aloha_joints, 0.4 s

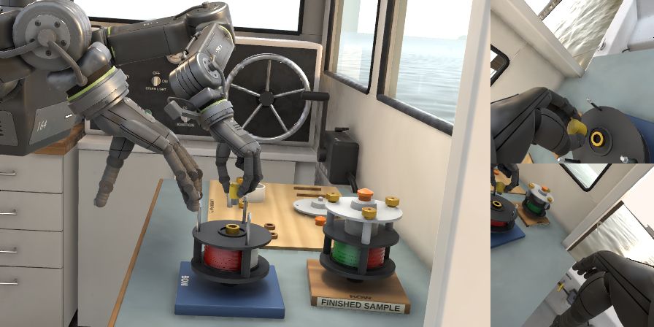R joints 131 99 -113 111 95 -73 -7, 423 -440 269, 0 1 -100, 94 34 0, 81, tips 13 -10 103, 18 89 104, 3 90 105, -11 90 102, -24 88 86. L joints 107 9 -108 104 64 -64 86, 483 -96 193, 0 0 -100, -94 34 0, 15, tips 12 -25 104, 20 -52 105, 5 -52 105, -9 -35 47, -18 -35 43. Torso joints 773. Base. Camera 596 -1068 467, -10 97 -23, 99 12 7
[1.866, 0.157, -1.878, 1.818, 1.112, -1.117, 1.498, 0.18, 0.012, -0.025, 0.104, 0.020, -0.052, 0.105, 0.005, -0.052, 0.105, -0.009, -0.035, 0.047, -0.018, -0.035, 0.043, 2.295, 1.734, -1.966, 1.937, 1.661, -1.267, -0.115, 1.00, 0.013, -0.010, 0.103, 0.018, 0.089, 0.104, 0.003, 0.090, 0.105, -0.011, 0.090, 0.102, -0.024, 0.088, 0.086, 0.773, 0.000, 0.000, 0.000]

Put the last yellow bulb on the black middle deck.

[1.802, 0.136, -1.939, 1.812, 1.016, -1.086, 1.561, 0.01, 0.013, -0.034, 0.101, 0.019, -0.048, 0.104, 0.005, -0.048, 0.103, -0.008, -0.035, 0.047, -0.018, -0.035, 0.043, 2.295, 1.735, -1.965, 1.938, 1.661, -1.267, -0.115, 1.00, 0.013, -0.010, 0.103, 0.018, 0.089, 0.104, 0.003, 0.090, 0.105, -0.011, 0.090, 0.102, -0.024, 0.088, 0.086, 0.773, 0.000, 0.000, 0.000]
